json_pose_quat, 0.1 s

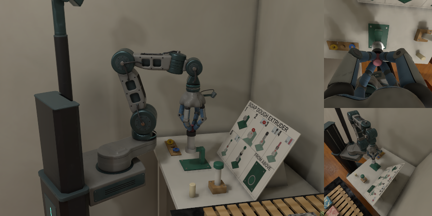R 387 -112 1054, 0 0 -100, -92 -38 0, 19, tips 0 -19 156, 18 0 156, 0 19 157, -20 0 157. Base. Camera -543 -1118 1585, 58 76 -31, 80 -61 0
{"arm": {"position": [0.387, -0.112, 1.054], "rotation": [0.000, 0.832, -0.555, -0.002], "gripper": 0.019, "thumb": [0.000, -0.019, 0.156], "index": [0.018, 0.000, 0.156], "middle": [0.000, 0.019, 0.157], "ring": [-0.020, 0.000, 0.157]}, "base": [0.000, 0.000, 0.000]}

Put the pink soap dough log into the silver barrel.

{"arm": {"position": [0.387, -0.112, 1.047], "rotation": [0.000, 0.832, -0.555, -0.001], "gripper": 0.005, "thumb": [0.000, -0.018, 0.156], "index": [0.017, 0.000, 0.156], "middle": [0.000, 0.018, 0.156], "ring": [-0.019, 0.000, 0.156]}}
